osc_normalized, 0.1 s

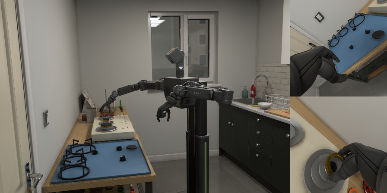R 511 -622 139, 0 2 -100, 97 -26 -1, 65, tips 13 3 105, 18 79 106, 3 81 106, -10 77 102, -23 77 91. L 421 399 260, 0 0 -100, -97 25 1, 26, tips 13 -13 104, 12 -66 105, 5 -37 63, -8 -34 56, -18 -33 50. Base. Camera 1103 1694 609, -40 -91 -14, -91 40 -3

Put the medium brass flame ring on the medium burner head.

[-0.002, 0.007, -0.013, 0.014, 0.007, 0.000, -0.22, 0.000, 0.000, 0.000, 0.000, 0.000, 0.000, 0.000, 0.000, 0.000, 0.000, 0.000, 0.000, 0.000, 0.000, 0.000, 0.000, 0.000, 0.000, 0.000, 0.000, 0.000, 0.36, 0.000, 0.000, 0.000, 0.000, 0.000, 0.000, 0.000, 0.000, 0.000, 0.000, 0.000, 0.000, 0.000, 0.000, 0.000, 0.000, 0.000, 0.000]
